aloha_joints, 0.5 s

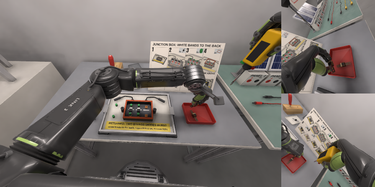R joints 120 69 -78 90 99 -93 5, 455 -379 331, 0 0 -100, 94 34 0, 36, tips 16 21 124, 21 72 126, 4 72 125, -13 67 121, -28 67 109. L joints 86 -12 -86 76 66 -59 31, 420 -262 69, 1 -2 -100, -48 88 -3, 16, tips 15 -31 124, 24 -62 125, 7 -62 125, -10 -42 56, -22 -41 51. Torso joints 393. Base. Head 4 48. Camera 101 1 479, 66 5 -75, 7 -100 0
[1.493, -0.202, -1.509, 1.333, 1.146, -1.032, 0.544, 0.17, 0.015, -0.031, 0.124, 0.024, -0.062, 0.125, 0.007, -0.062, 0.125, -0.010, -0.042, 0.056, -0.022, -0.041, 0.051, 2.089, 1.209, -1.358, 1.577, 1.728, -1.618, 0.096, 0.37, 0.016, 0.021, 0.124, 0.021, 0.072, 0.126, 0.004, 0.072, 0.125, -0.013, 0.067, 0.121, -0.028, 0.067, 0.109, 0.393, 0.000, 0.000, 0.000, 0.065, 0.844]

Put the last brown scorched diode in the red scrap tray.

[1.419, -0.348, -1.481, 1.033, 1.308, -0.934, 0.102, 0.02, 0.016, -0.037, 0.122, 0.023, -0.059, 0.124, 0.006, -0.059, 0.124, -0.010, -0.042, 0.056, -0.022, -0.041, 0.051, 2.091, 1.206, -1.358, 1.577, 1.728, -1.621, 0.099, 0.22, 0.018, 0.055, 0.113, 0.021, 0.052, 0.120, 0.004, 0.061, 0.121, -0.012, 0.063, 0.120, -0.028, 0.067, 0.109, 0.393, 0.000, 0.000, 0.000, 0.068, 0.843]
